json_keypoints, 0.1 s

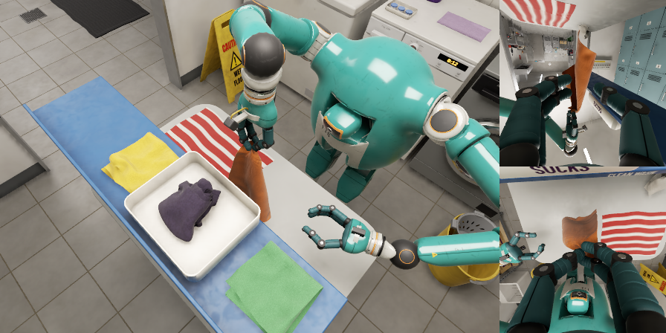R 516 -49 1239, 4 0 -100, 1 -100 0, 0, tips 0 -6 146, 12 6 147, -12 1 145. L 478 134 1037, 36 -93 -9, 93 36 0, 32, tips 0 25 145, 12 -24 146, -12 -24 146. Base. Camera 845 239 1809, -41 -37 -83, -70 72 2
{"right": {"points": [511.0, -50.1, 1359.3, 516.1, -39.5, 1239.5, 516.2, -59.5, 1239.4], "thumb": [0.0, -5.5, 145.5], "index": [11.5, 6.1, 146.8], "middle": [-11.5, 0.9, 144.8]}, "left": {"points": [435.0, 245.5, 1047.8, 502.0, 143.3, 1036.4, 453.3, 124.6, 1036.6], "thumb": [0.0, 25.1, 145.4], "index": [11.5, -24.2, 146.3], "middle": [-11.5, -24.1, 146.2]}, "base": [0.0, 0.0, 0.000]}

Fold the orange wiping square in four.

{"right": {"points": [510.9, -50.0, 1359.4, 516.0, -39.5, 1239.6, 516.1, -59.5, 1239.5], "thumb": [0.0, 25.6, 123.7], "index": [11.5, -19.6, 132.2], "middle": [-11.5, -18.9, 132.9]}, "left": {"points": [435.0, 245.6, 1047.7, 502.0, 143.3, 1036.4, 453.3, 124.6, 1036.6], "thumb": [0.0, 25.2, 145.4], "index": [11.5, -24.3, 146.3], "middle": [-11.5, -24.2, 146.2]}, "base": [0.2, -0.1, 0.000]}
